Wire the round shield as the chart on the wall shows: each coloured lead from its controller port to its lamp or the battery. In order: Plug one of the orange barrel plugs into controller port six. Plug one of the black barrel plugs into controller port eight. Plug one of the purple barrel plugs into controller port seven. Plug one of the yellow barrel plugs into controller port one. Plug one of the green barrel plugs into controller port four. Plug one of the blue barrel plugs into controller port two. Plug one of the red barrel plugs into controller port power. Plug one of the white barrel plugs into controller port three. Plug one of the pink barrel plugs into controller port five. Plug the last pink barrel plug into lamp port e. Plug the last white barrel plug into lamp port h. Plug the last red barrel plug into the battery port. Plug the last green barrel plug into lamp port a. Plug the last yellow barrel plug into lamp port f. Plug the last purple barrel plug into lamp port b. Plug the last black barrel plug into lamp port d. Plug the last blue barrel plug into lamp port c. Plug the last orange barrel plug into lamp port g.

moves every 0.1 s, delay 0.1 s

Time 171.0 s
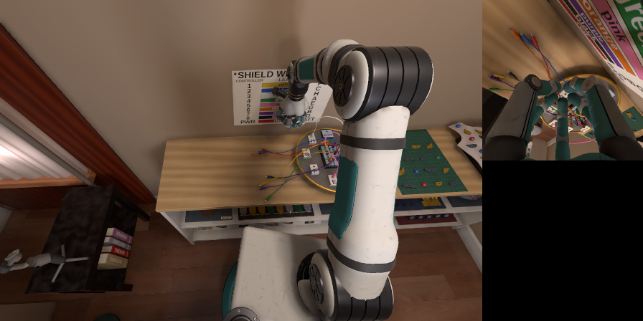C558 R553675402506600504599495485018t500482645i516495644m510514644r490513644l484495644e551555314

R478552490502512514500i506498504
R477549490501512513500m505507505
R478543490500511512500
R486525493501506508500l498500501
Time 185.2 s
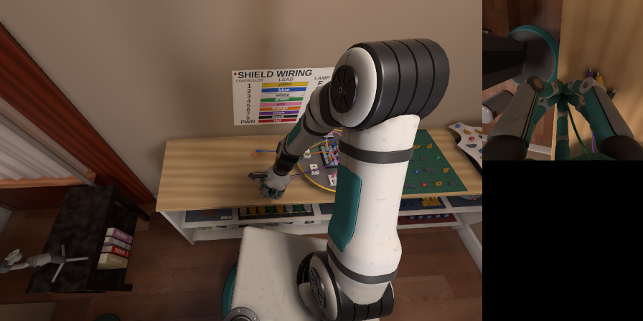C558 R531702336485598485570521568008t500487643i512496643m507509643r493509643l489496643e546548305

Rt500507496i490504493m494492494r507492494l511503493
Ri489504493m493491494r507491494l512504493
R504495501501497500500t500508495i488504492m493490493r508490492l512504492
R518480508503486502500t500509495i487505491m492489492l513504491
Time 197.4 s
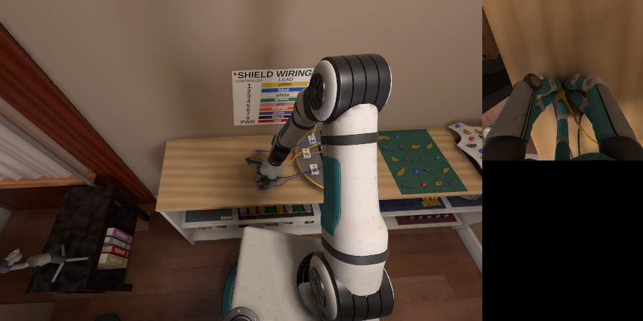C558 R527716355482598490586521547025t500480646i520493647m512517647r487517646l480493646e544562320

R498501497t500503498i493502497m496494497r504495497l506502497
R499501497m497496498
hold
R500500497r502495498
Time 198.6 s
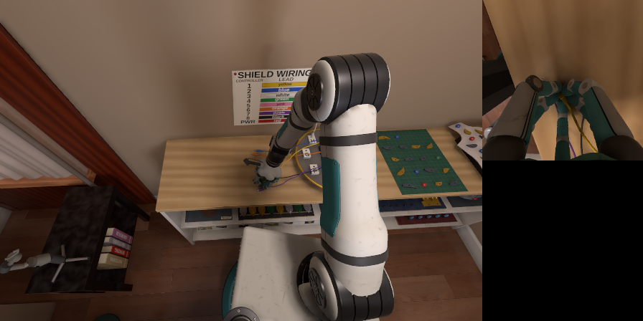C558 R526714354482598490586521547012t500485644i510496642m508510644r491511644l487495643e544560318

R500466499i492502495m495494495
R501475499t500504498i491502495m495493495r506494496l509504495
R501489499i490503494l510504494
Rt500506496i489504493m494492495r507493495l511505493
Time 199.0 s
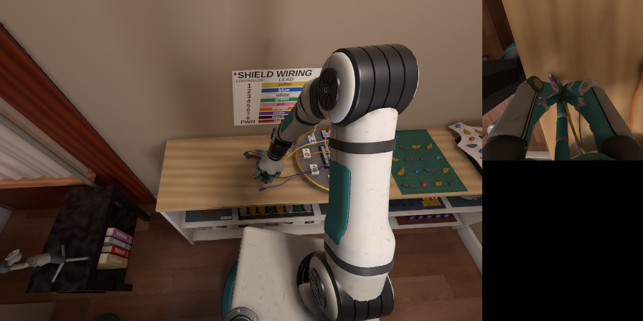C558 R526703354482598490586520547008t500487643i509496642m507508642r492509642l488495643e545553311

Rt500507496i488504492m494492494r507493494l512505492
Rt500507496i487504491m493491493r508492493l513505491
Rt500507496i486504490r508491493l514505491
R501500499t500508495i485504489m492490492r509490492l515506490
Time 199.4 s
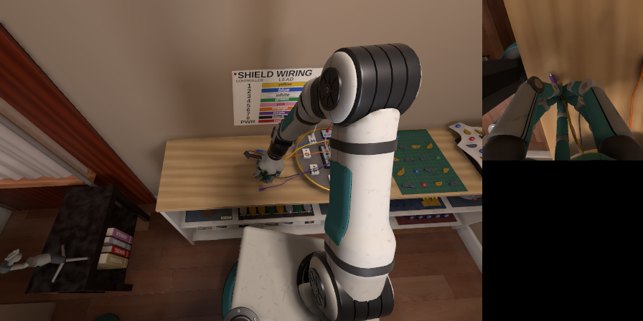C558 R526702354482598490586521547006t500488642i509497642m506508642r493509643l489496643e545553310

R502500499i484505488m492489491l516506489
Rt500510494i484505489m489487489r511486488l517507488
hold
hold
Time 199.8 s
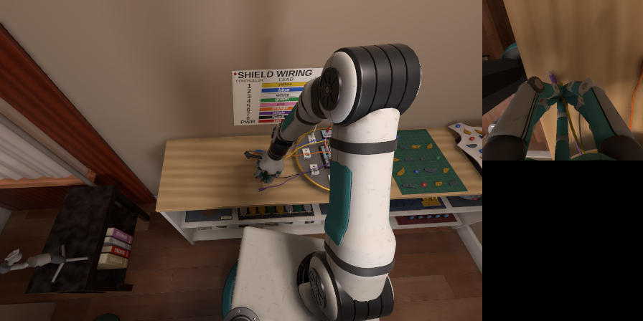C558 R526703354482598490586521547006t500489642i509497642m506508642r493509642l489495643e545553311

R518483503502501496500r511486489
R536467508504502491500
R544459509505502490500t500511493i483506487m488485487r512485487l519508486
R544459508505502490500t500514491i480507484m487483484r514482484l522509483
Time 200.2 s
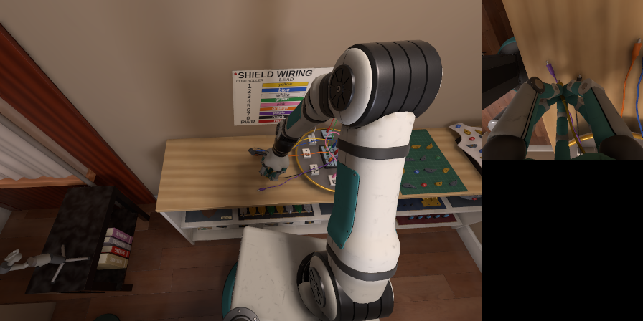C558 R534696356488599493587514547005t500489642i509497642m506507642r493508643l489495643e548548305

R543460509504502489500t500515490i477508482m485481482r515480481l524509481
R543461509504502489500t500516489i476508481m485480481r516480480l525510480
R546465511505502489500t500517489i475508480m484479480r516479480l525510479
R549470512505502489500
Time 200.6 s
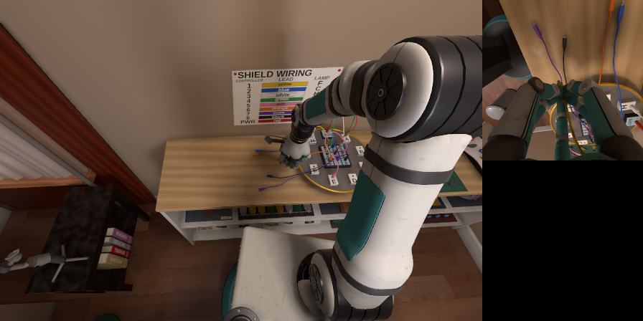C558 R552679361502600500589498545004t500489642i509497642m506507642r493508642l490495643e552541293

R553480514505502488500
R552492515506502488500
R537508511506502486500
R520521505506501484500
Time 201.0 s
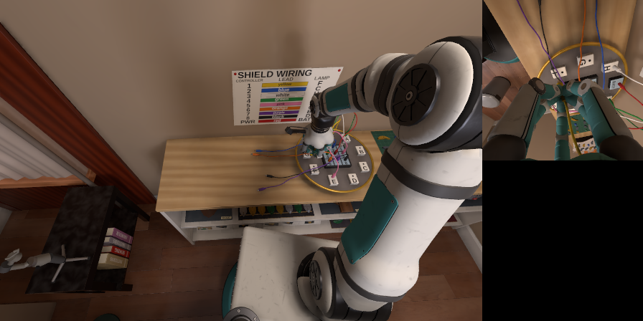C558 R574671367518598507589480541004t500490643i509496642m506507642r493508643l490495643e556539289

R510527501507500484500
R506533497506500487500
R503539494504500491500
R501531494502500495500
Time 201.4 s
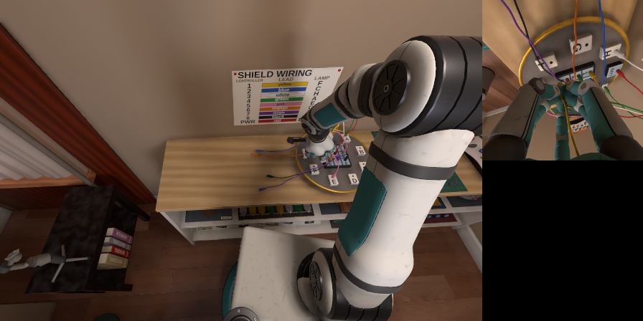C558 R581682369539591515583459538004t500490643i509496642m506507642r493508643l490495643e555543298

R500513496
R500501497
R500499498501500500500t500511493i483507487m488485487r512485487l519508486
Rt500510493i484506488m489486488r512486488l518507487
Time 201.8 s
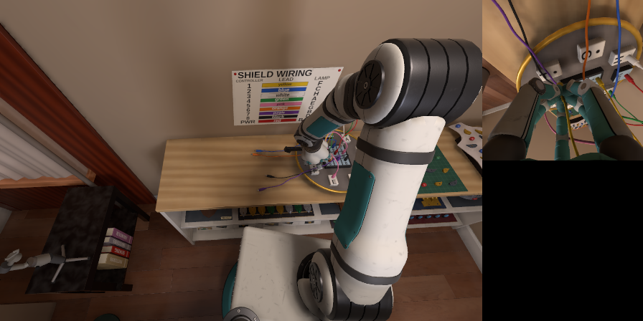C558 R581690367543589517581454537004t500490643i509496642m506507642r493508643l490495643e554547303

hold
hold
R501503498499500503500
R500508498498499506500
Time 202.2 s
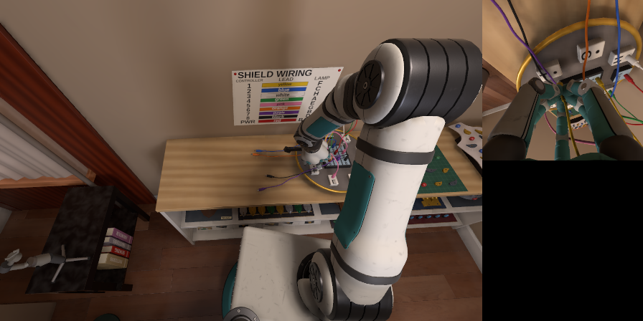C558 R581690367543589517581454536005t500490643i509496642m506507642r493508643l490495643e554547303

R500510499499500505500
R501509499500500502500
R501507499
R501507499
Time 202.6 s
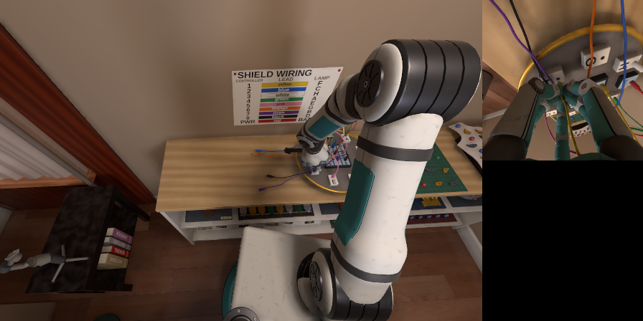C558 R581694367537591516583460538005t500489643i509497643m506507642r493508643l490495643e555549306

R501507499t500511493i482506487m488485487r512485487l519508486
R502509499t500514491i479507484m486482484r514482484l522509483
R502509499t500516489i476508481m485480481r516480481l525510480
R501508499t500517488i474508479m483478479r517478479l526510478
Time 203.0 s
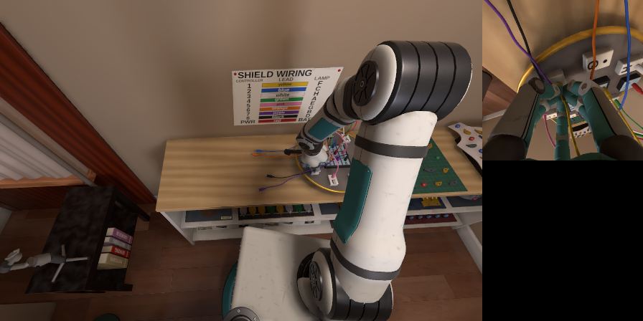C558 R581696368537591516583459538005t500490642i509497642m506508643r493509643l490496643e555550308

R501505499
Ri475508479
hold
hold
